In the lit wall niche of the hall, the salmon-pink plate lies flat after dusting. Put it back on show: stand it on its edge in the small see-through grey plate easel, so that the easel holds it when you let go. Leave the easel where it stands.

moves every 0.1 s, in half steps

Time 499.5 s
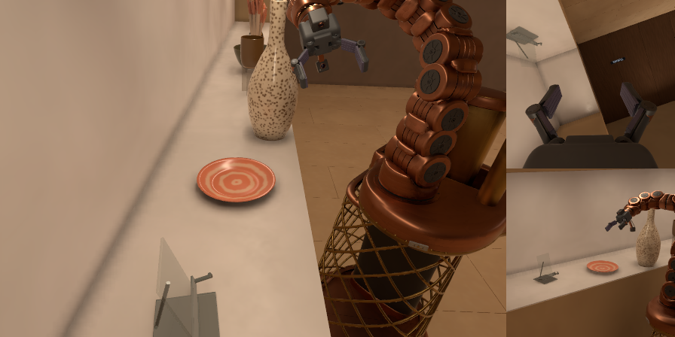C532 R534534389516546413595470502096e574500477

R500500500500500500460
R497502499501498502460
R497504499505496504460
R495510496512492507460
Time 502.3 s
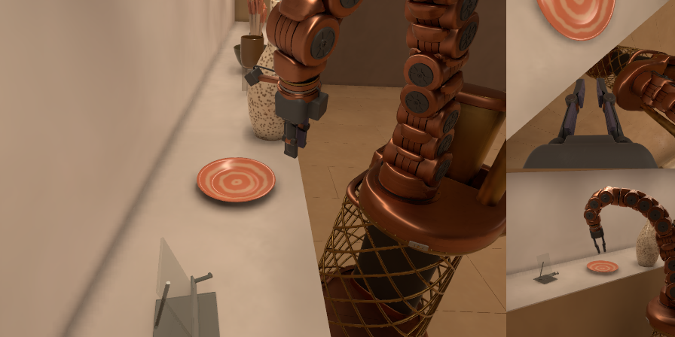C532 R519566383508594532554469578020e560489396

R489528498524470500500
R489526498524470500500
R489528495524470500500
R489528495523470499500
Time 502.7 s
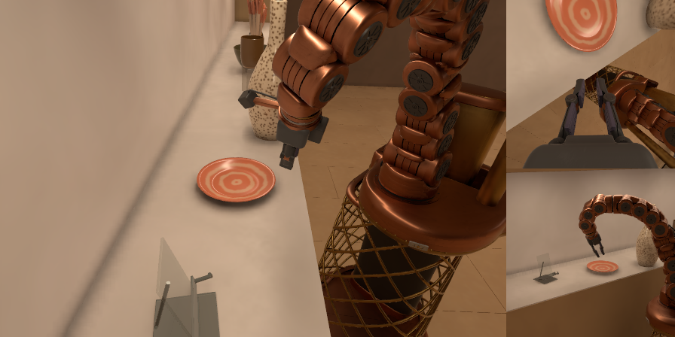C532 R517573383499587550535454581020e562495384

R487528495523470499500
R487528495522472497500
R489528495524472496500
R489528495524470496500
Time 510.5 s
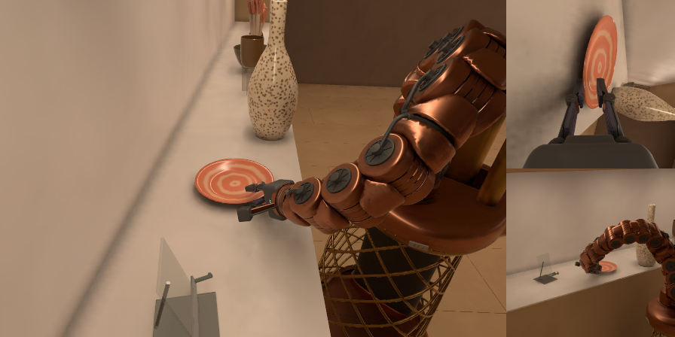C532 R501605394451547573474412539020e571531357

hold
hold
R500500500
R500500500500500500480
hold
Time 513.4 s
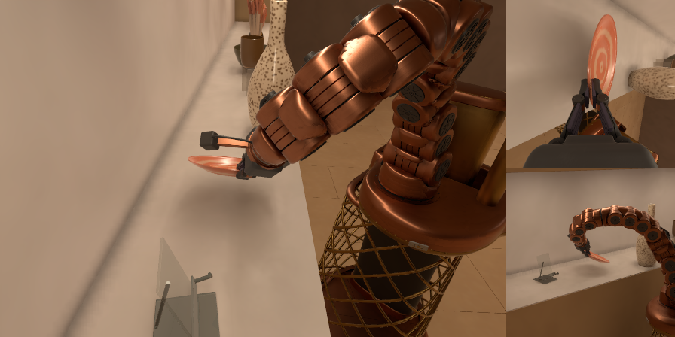C532 R495577377471575560501438578003e560508368

R483456463471522507500
R484460465473524506500
R485460467473524506500
R483462468472524505500
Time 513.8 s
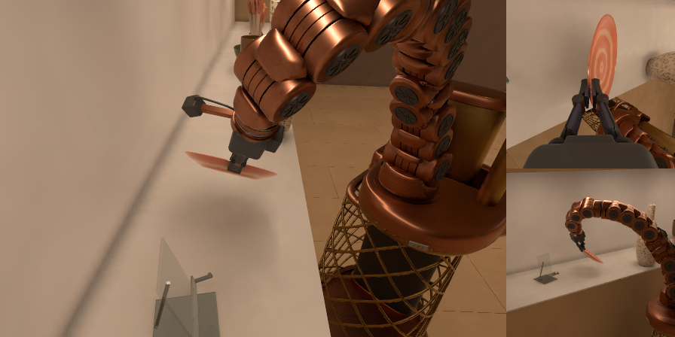C532 R492568370478585547519456588003e553503372

R485464471472524505500
R485464471473524506500
R488464472475526505500
R487468473473526503500
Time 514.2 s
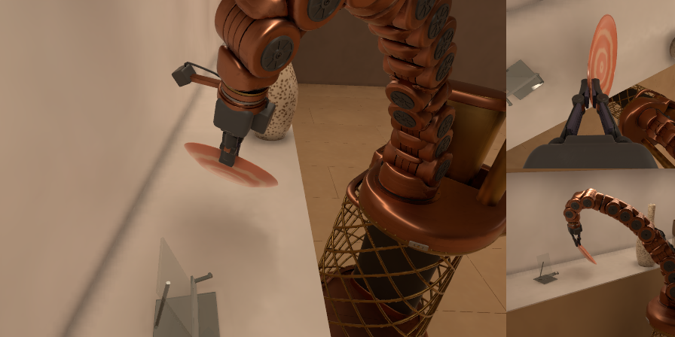C532 R489561363483593532537476590003e547501376

R485472474472526502500
R490474478474526501500
R489472476475526502500
R490474478474526501500
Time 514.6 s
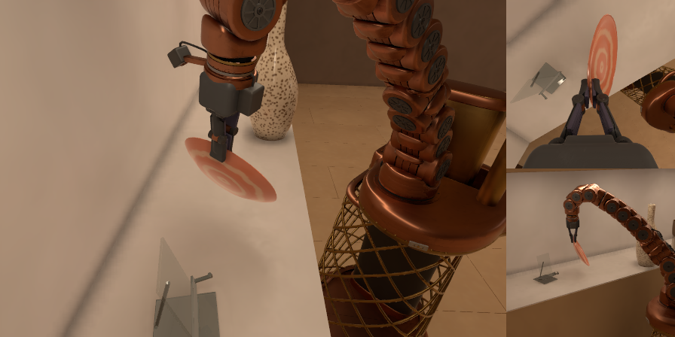C532 R486555358488598515555494584003e542500380

R491474480474526501500
R492478481473526499500
R494480480473526499500
R494482480474526498500
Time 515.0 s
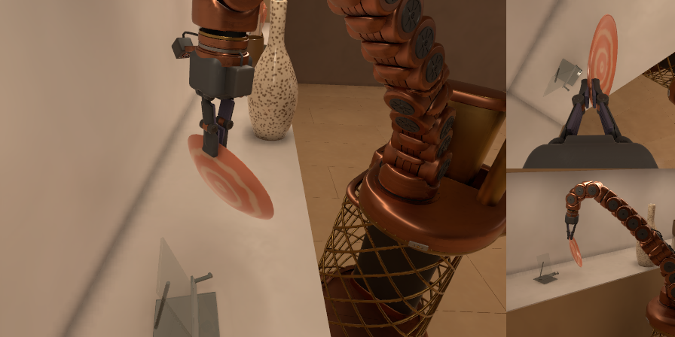C532 R484551354490599496570510570003e539499385

R494482480474526498500
R494484480474526498500
R495484482472526497500
R498490482473526496500
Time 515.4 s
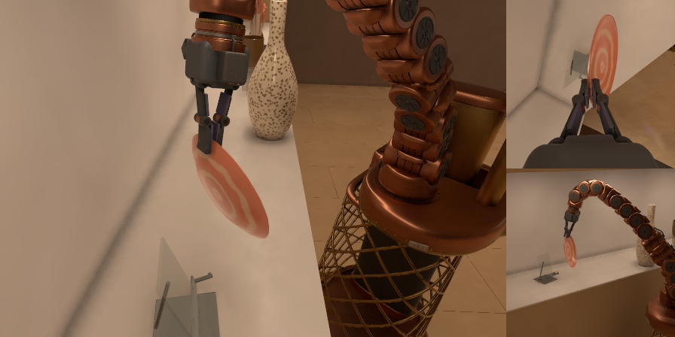C532 R483548349489597478583521552003e539497392

R498492482473526496500
R499492481472526495500
R499492481472524495500
R499496481474524493500
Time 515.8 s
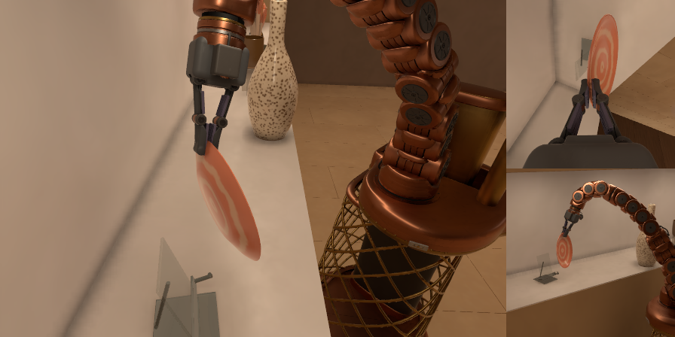C532 R483547345487591461592526530003e540495400

R501500480473526492500
R501498480471526493500
R504498481472524495500
R505500479473524492500
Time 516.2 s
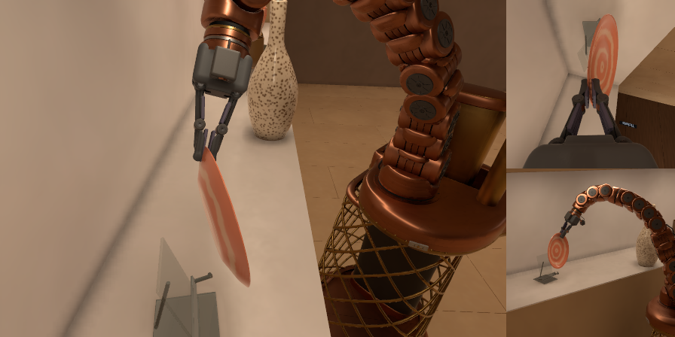C532 R483547340483582445597524507003e542495408

R503504479473524492500
R490518478477522494500
R477534480481518496500
R472532487
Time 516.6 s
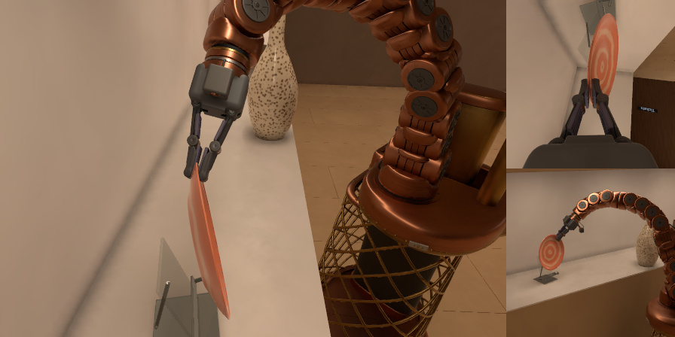C532 R480552336478573436597520489003e542498413

R479524495
R488514496
R494506499
R498502501
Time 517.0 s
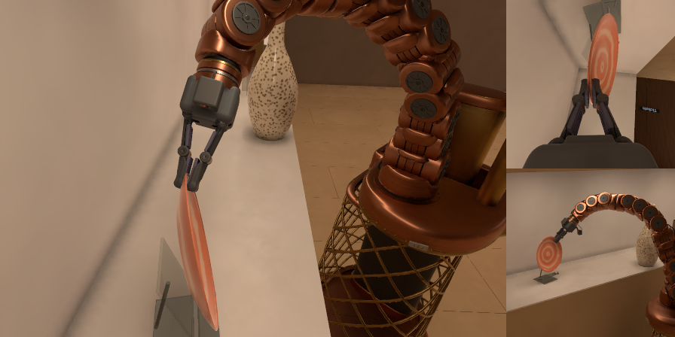C532 R478554335477573436597520488003e539500412

hold
R500500500497500499500
hold
hold
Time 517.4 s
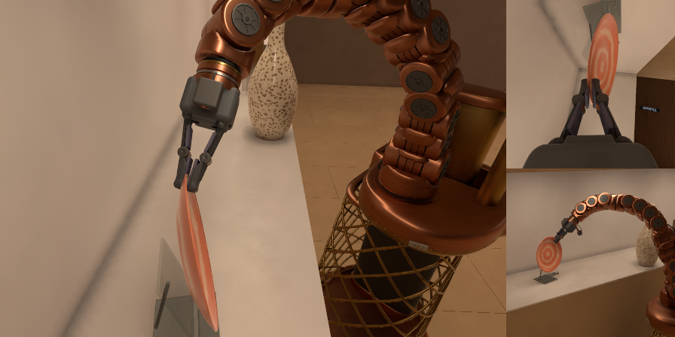C532 R478555335477573435597520488003e539501412

R493506500498502497500
R486518497498504497500
R479532495499506496500
R479538495499506496500
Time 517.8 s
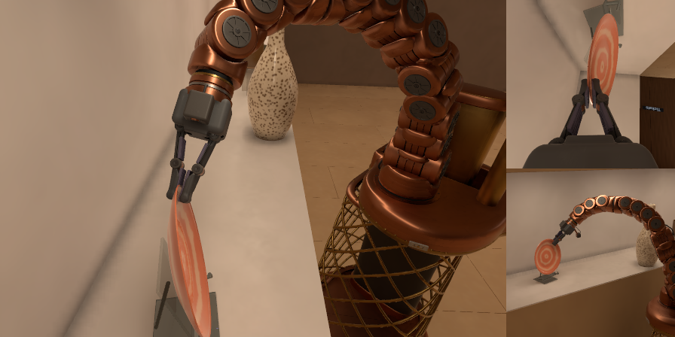C532 R474560334478574436597517485003e537503410

R485536496499504496500
R494528499499500496500
R497520499500500493500
R496516501500500493500
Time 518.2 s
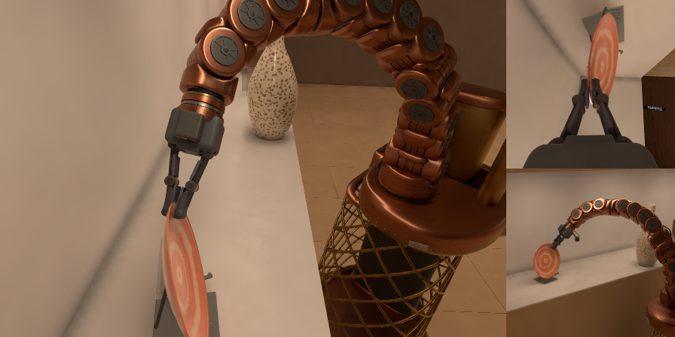C532 R473566334480575437598512484003e533507408

R496514498500500493500
R494510499500500493500
R493508500500500493500
R494506499500500493500
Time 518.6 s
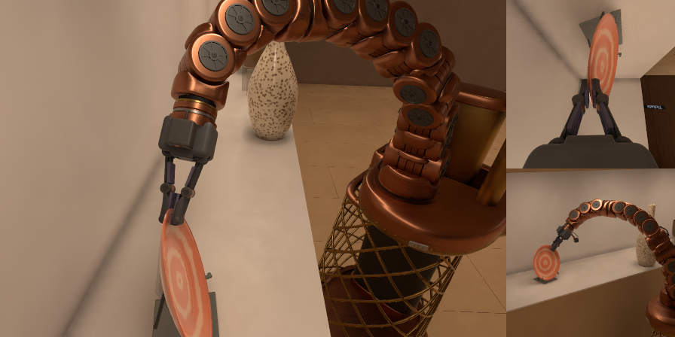C532 R471568333485576437599507485003e530510406

hold
R500504500
hold
hold
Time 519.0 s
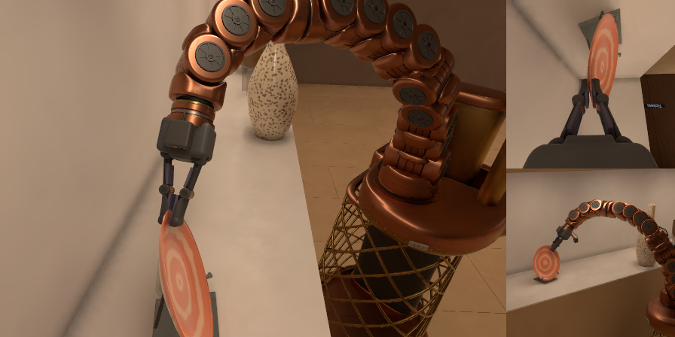C532 R471569333486576437599506485003e529510405

R500502500502500499540
R501502502502500499540
R499500503500500500540
R499496503500500500538
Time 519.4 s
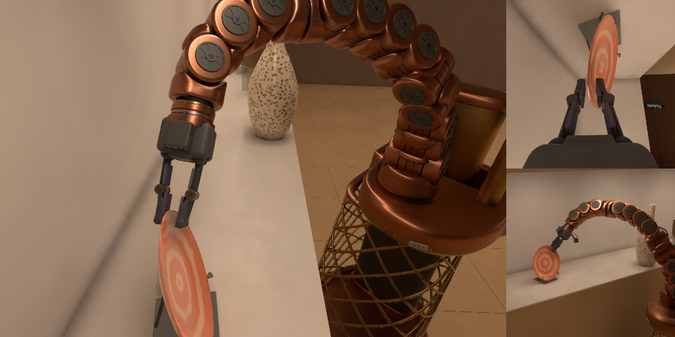C532 R471569334486577438599506485022e529510405

R500490507
R503484512
R505472521
R507462529
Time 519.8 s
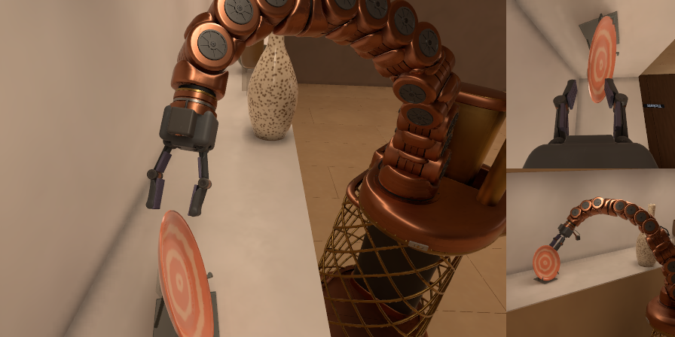C532 R472564337486577438599506485048e530508408

R510446539
R511434545
R510436544500500500500
R506446537
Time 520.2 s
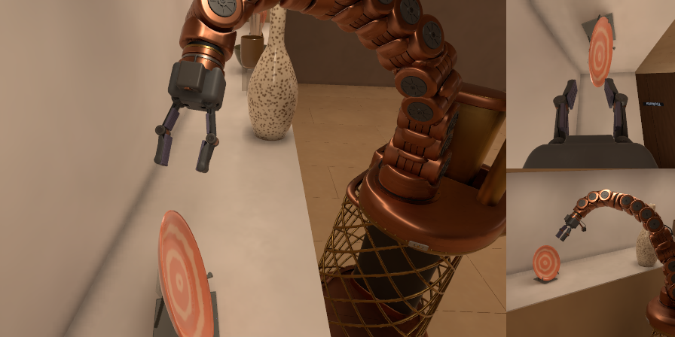C532 R474551346485577437599506484048e535501415

R505462525
R504476517
R503490508
hold
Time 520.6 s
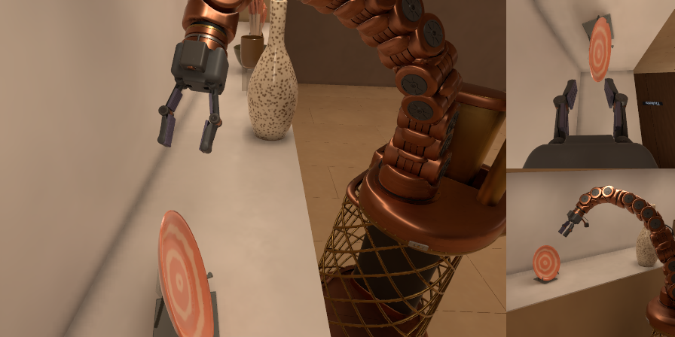C532 R475547349485577438599506484048e536499417

R500500500
hold
hold
hold
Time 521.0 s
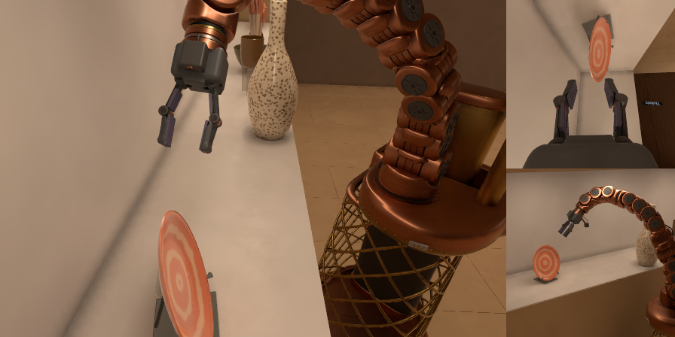C532 R475547349486577438599506484048e536499417

hold
hold
hold
hold
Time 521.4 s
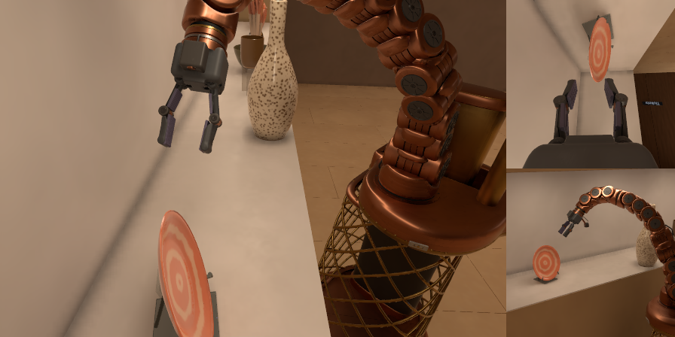C532 R475547349486577438599506484048e536499417

done
